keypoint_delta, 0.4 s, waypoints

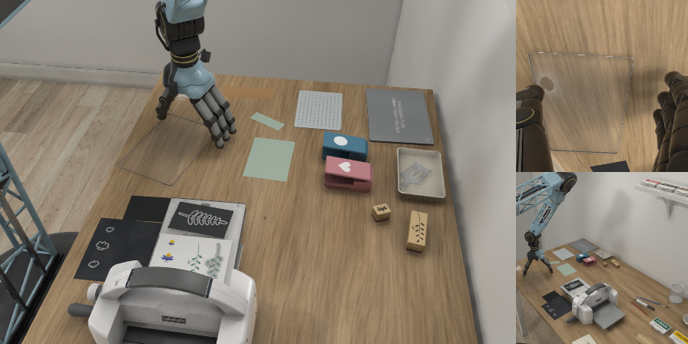R -171 753 938, -1 100 0, 89 1 -45, 152, tips 0 -93 176, 30 92 178, 0 90 178, -30 91 178. Camera 1557, -1 70 71, 100 1 0

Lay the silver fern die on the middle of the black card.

R486500489505500498497500502t500507500i500493500m500493500r500492500
